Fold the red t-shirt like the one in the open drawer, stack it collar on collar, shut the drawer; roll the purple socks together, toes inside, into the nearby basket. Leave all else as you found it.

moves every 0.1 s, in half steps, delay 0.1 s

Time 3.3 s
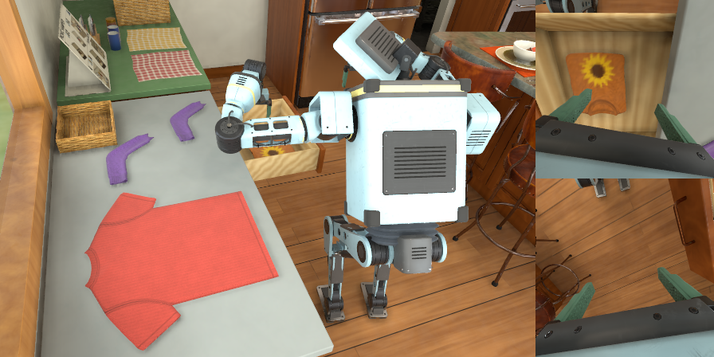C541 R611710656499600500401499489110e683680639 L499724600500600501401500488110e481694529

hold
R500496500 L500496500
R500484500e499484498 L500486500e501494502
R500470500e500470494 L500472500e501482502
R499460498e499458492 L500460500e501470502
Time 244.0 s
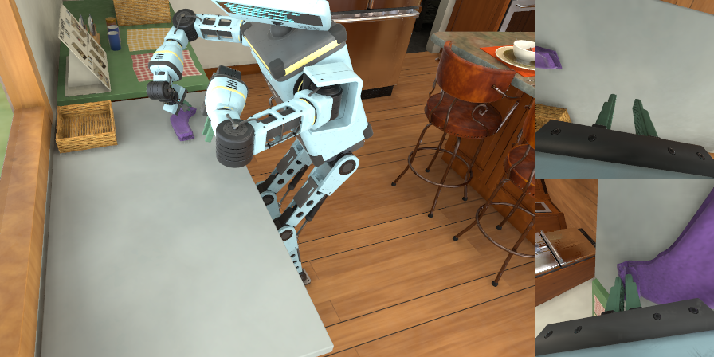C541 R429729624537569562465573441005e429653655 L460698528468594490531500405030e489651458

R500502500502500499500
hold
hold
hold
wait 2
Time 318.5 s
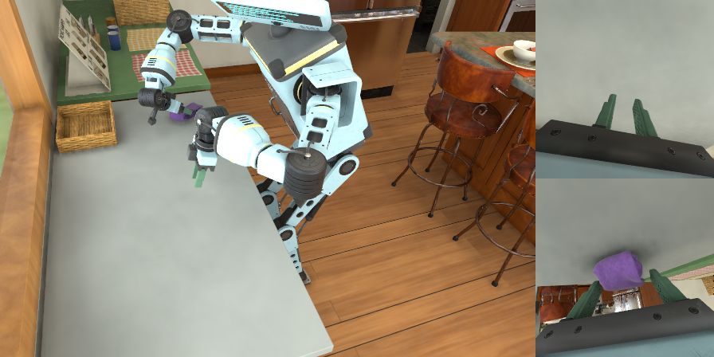C541 R423727617534564569410500544088e426649640 L459702478475596492531500405030e531652433

R492478484
R491470480
R491464480e501474483
R493460485496496501500e501470497
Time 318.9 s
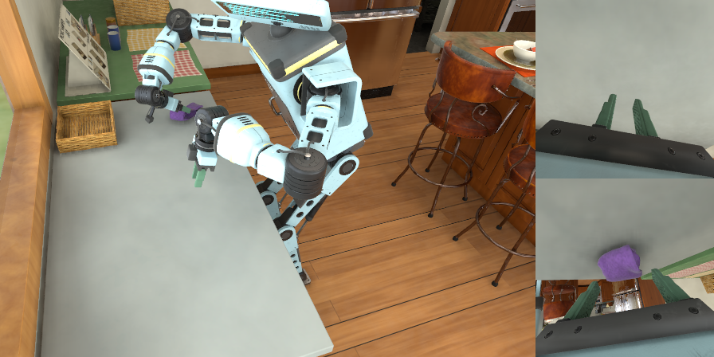C541 R421721613533564569410500544090e426645637 L459702478475596492531500405030e531652433

R497462497491490503500e503470522
R503472508487486505500e505470534
R504480507483486506500
R504486507483486506500
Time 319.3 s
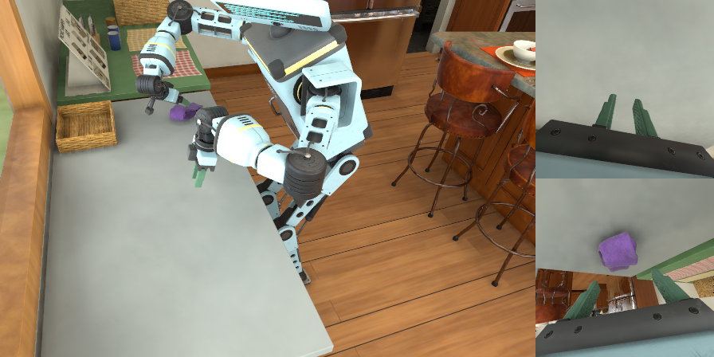C541 R421714613525572565406500535090e427638643 L459702478475596492531500405030e531652433

R504490507485484505500
R503490508483484506497
R505492509482484504500
R505494509482484504500
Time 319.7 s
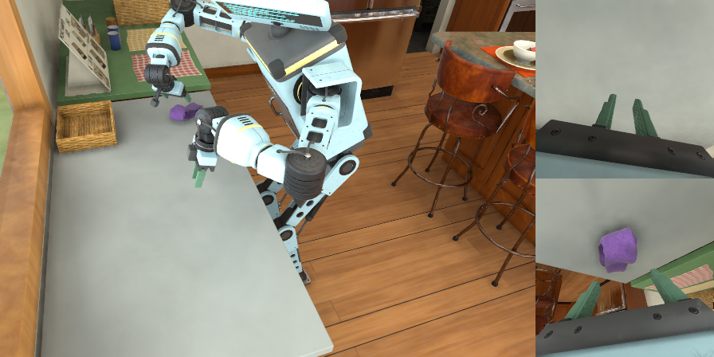C541 R422712615514581557403500523087e429635652 L459702478475596492531500405030e531652433

R504494507483484506500
R504496507484484503500
R505500509485484501500
R505502509485486501496
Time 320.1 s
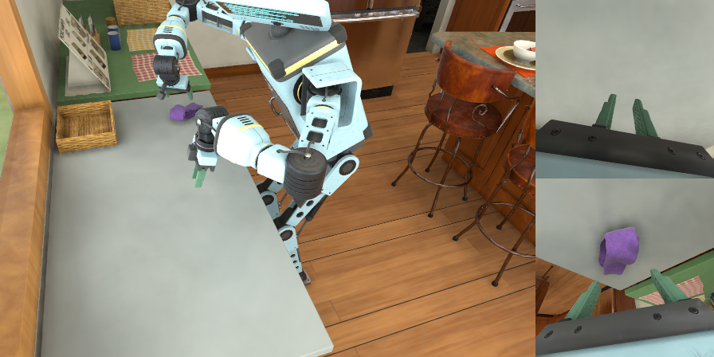C541 R423711617505587548401500511087e432634661 L459702478475596492531500405030e531652433

R505500509485488501500
R505500509487486500500
R507502508487486500500
R507502508487486498496
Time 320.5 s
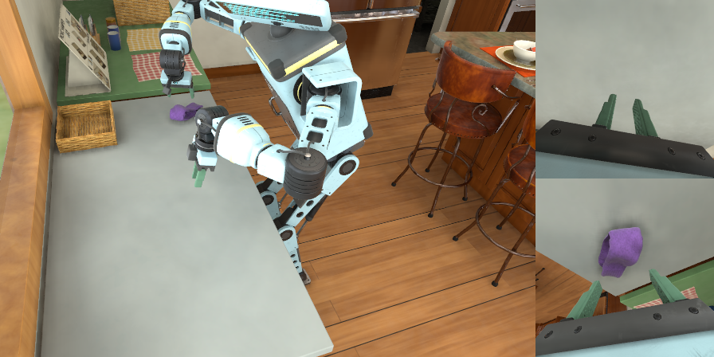C541 R424712619500592539400500500083e436634669 L459702478475596492531500405030e531652433

R506502511487486498500
R506502511487486498500
R508502510485486499500
R506500513486484496496e526500538
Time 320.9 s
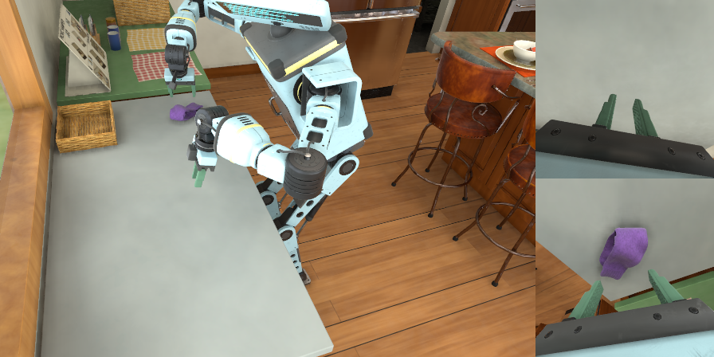C541 R426712621497596529401501489079e440636678 L459702478475596492531500405030e531652433

R506500513486484496500
R508502510486486496497
R508502512486486496500
R508502512489484498500
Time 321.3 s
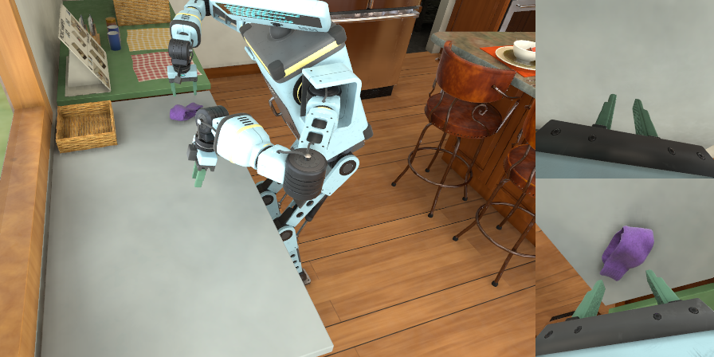C541 R427712624497598518403502477072e446637686 L459702478475596492531500405030e531652433

R506500513489484498500
R506500513488484496495
R508502512488484496500
R508502512490484497500
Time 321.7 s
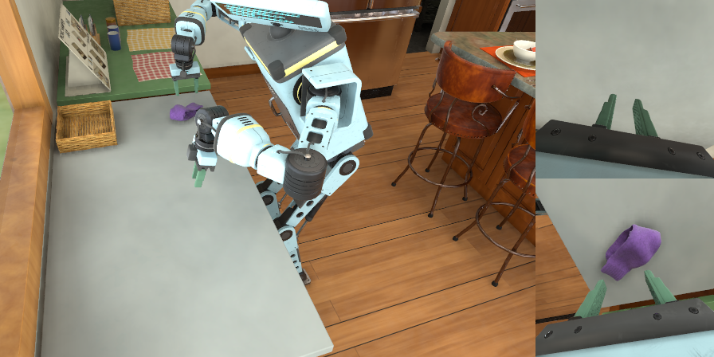C541 R429712627498600509407501465067e453640694 L459702478475596492531500405030e531652433

R508500512491484499500
R509500514490480497493
R510500518490472497500
R513502521491468499495
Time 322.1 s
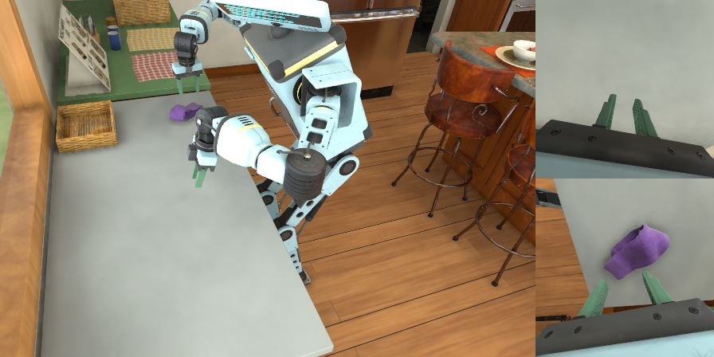C541 R431712630499600502414500449060e460644700 L459702478475596492531500405030e531652433

R513504521494466500500
R513508519494464502495
R512514517492464503500
R512518517493466504495
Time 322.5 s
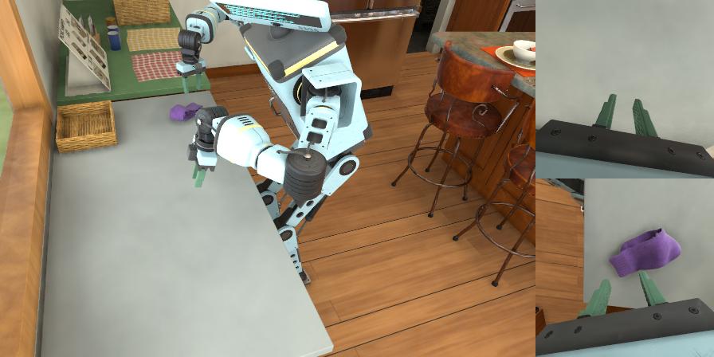C541 R434714634498600496431496428050e468648706 L459702478475596492531500405030e531652433

R510518516494466506500
R509518514494468506496
R508516510494474506500
R506512506496478506500
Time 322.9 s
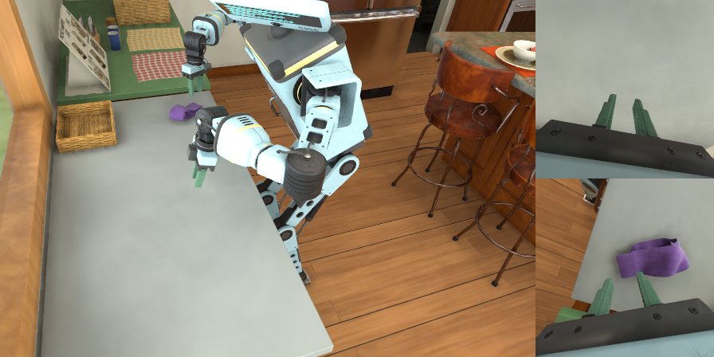C541 R436718637494599490450489414041e476652710 L459702478475596492531500405030e531652433

R504508505497484503500
R501506504497490503500
hold
hold
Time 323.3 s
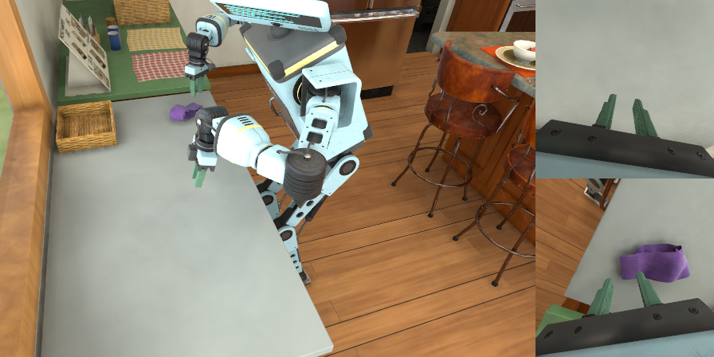C541 R436719638493599488458486410041e479654711 L459702478475596492531500405030e531652433

hold
R501502496499506498495
R502508493497512499500
R502514493496514501500
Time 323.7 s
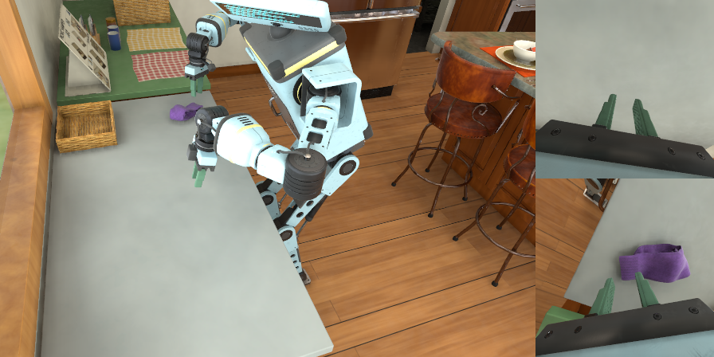C541 R436720637493599487454485413036e479653711 L459702478475596492531500405030e531652433

R502518493496516501500
R502522493498512501500
R501528497498506501500
R500532500
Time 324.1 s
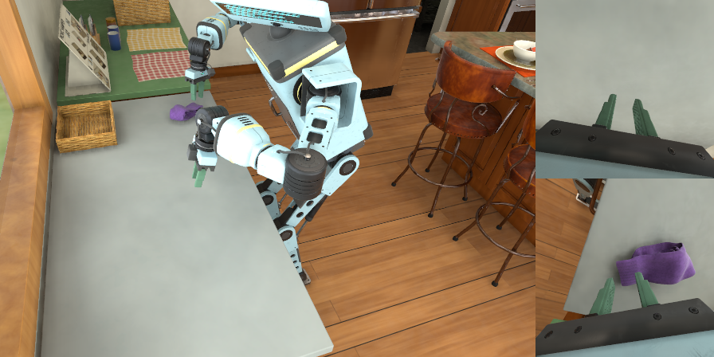C541 R437725636491599486447483417036e478653710 L459702478475596492531500405030e531652433

R500534500
R500532500
R500526500
R500516500
